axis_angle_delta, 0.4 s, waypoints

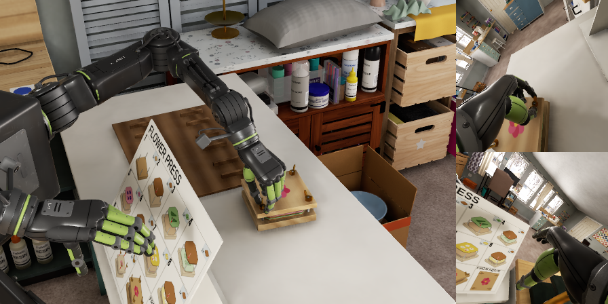R 450 -118 267, 36 21 -91, 78 46 42, 96, tips 15 -12 123, 21 106 124, 4 107 125, -13 107 122, -28 105 102. L 500 325 65, 0 0 -100, -95 31 0, 6, tips 10 -34 122, 22 -66 125, 7 -44 75, -10 -40 66, -22 -39 60. Base. Camera 918 -630 870, -39 75 -54, 90 44 -4

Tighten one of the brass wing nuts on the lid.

right position: 0.0 0.0 0.0; thumb: -0.1 0.0 0.0; index: 0.0 0.0 0.0; middle: 0.0 0.0 0.0; ring: 0.0 0.0 0.0; little: -0.1 0.0 0.0
left position: 0.0 0.0 0.9; rotation: -0.02 0.01 1.00 22.3; gripper: 0.0; thumb: 0.7 -2.4 -0.8; index: -0.3 2.2 -0.8; middle: 0.0 0.0 -0.3; ring: 0.0 0.0 -0.3; little: 0.1 0.0 -0.3
base: 0.0 0.0 0.0
